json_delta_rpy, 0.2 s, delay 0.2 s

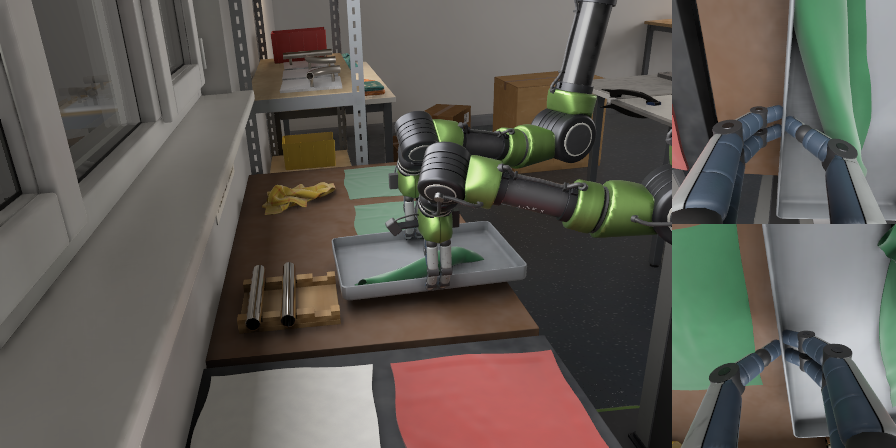R 473 -163 855, 0 0 -100, -1 100 0, 0, tips 0 -9 144, 12 5 146, -12 6 146. L 473 52 854, 0 -1 -100, 0 -100 1, 0, tips 0 7 144, 12 -8 147, -12 -7 146. Base. Camera 672 973 1370, -3 -92 -39, -100 6 -7

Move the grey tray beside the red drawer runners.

{"base": {"forward": 0.0, "left": 4.3, "turn_left": 0.1}}
